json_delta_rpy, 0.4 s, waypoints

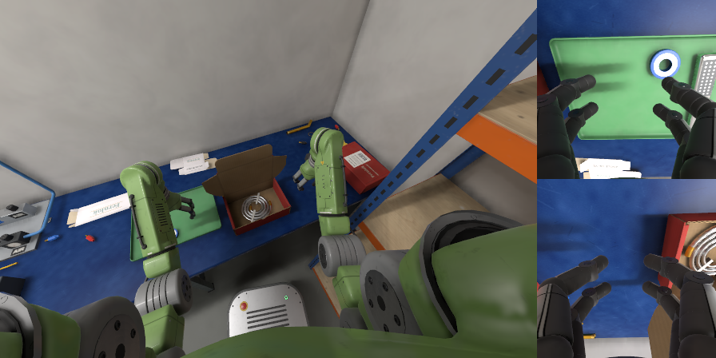R 500 -238 146, 13 3 -99, -24 97 0, 40, tips 18 -28 147, 18 28 147, -18 27 147, -18 -28 147. L 451 280 110, 0 0 -100, -18 98 0, 74, tips 18 47 147, 18 -43 147, -18 -44 146, -18 42 147. Base. Head -10 54. Camera 105 -12 757, 58 -10 -81, -17 -99 0

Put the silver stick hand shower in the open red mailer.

{"right": {"position": {"x": -0.1, "y": 0.1, "z": 0.1}, "grip": 0.32, "index": {"index_x": 0.0, "index_y": 0.3, "index_z": 0.1}, "middle": {"middle_x": 0.0, "middle_y": 0.4, "middle_z": 0.1}, "ring": {"ring_x": 0.0, "ring_y": -0.4, "ring_z": 0.1}}, "left": {"position": {"x": 0.1, "y": 95.9, "z": -1.5}, "rotation": {"roll": 0.5, "pitch": 0.0, "yaw": 5.1}, "grip": 0.54, "thumb": {"thumb_x": 0.0, "thumb_y": -6.7, "thumb_z": 0.0}, "index": {"index_x": 0.0, "index_y": 1.8, "index_z": 0.0}, "middle": {"middle_x": 0.0, "middle_y": 2.8, "middle_z": 0.0}, "ring": {"ring_x": 0.0, "ring_y": -1.3, "ring_z": 0.0}}, "base": {"forward": 0.0, "left": -0.1, "turn_left": 0.0}}
